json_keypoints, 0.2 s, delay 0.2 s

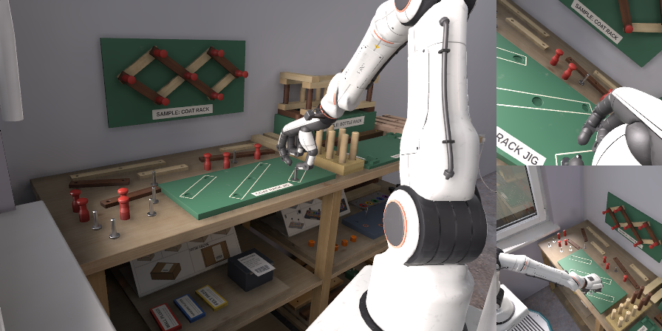R 529 -358 55, 4 -1 -100, 97 -23 4, 11, tips 24 43 155, 25 89 157, 9 62 100, -14 59 88, -30 55 78. Base. Camera -38 579 444, 59 -74 -34, -77 -63 3
{"arm": {"points": [524.2, -356.5, 175.4, 513.8, -354.3, 54.9, 543.8, -361.4, 56.1], "thumb": [24.2, 43.4, 154.5], "index": [25.1, 88.8, 157.0], "middle": [9.2, 62.2, 99.8], "ring": [-14.0, 58.6, 88.2], "little": [-30.5, 55.2, 78.2]}, "base": [0.0, 0.0, 0.000]}

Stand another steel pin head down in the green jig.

{"arm": {"points": [557.8, -264.3, 193.0, 546.2, -261.6, 72.6, 576.2, -268.4, 73.4], "thumb": [24.3, 43.3, 154.6], "index": [25.1, 89.1, 157.0], "middle": [9.2, 62.0, 105.7], "ring": [-14.0, 58.3, 92.2], "little": [-29.6, 54.5, 82.6]}}
